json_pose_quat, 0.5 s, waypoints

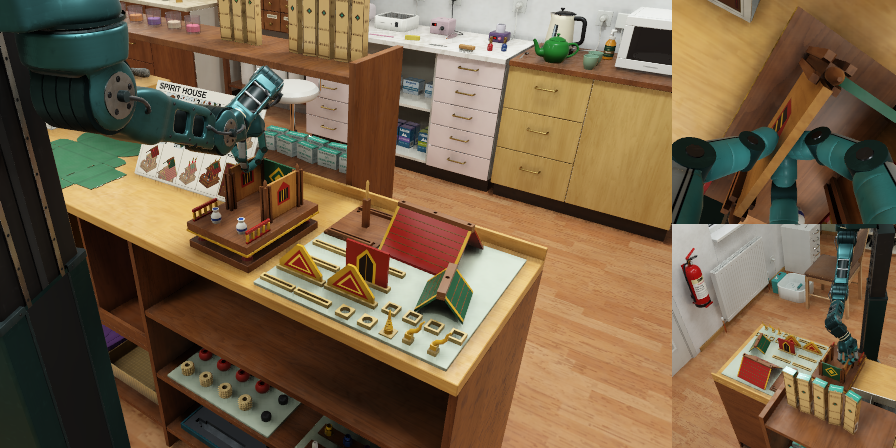R 77 602 1023, -3 5 -100, 92 -38 -5, 3, tips 0 -13 152, 7 4 150, -7 4 151. Base. Camera 549 -675 1627, -16 85 -50, 98 19 2
{"arm": {"position": [0.077, 0.602, 1.023], "rotation": [0.030, -0.832, -0.554, -0.002], "gripper": 0.003, "thumb": [0.000, -0.013, 0.152], "index": [0.007, 0.004, 0.150], "middle": [-0.007, 0.004, 0.151]}, "base": [0.000, 0.000, 0.000]}

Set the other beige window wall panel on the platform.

{"arm": {"position": [0.077, 0.603, 1.011], "rotation": [0.032, -0.832, -0.554, -0.003], "gripper": 0.000, "thumb": [-0.001, 0.002, 0.144], "index": [0.005, -0.005, 0.147], "middle": [-0.001, -0.006, 0.145]}}
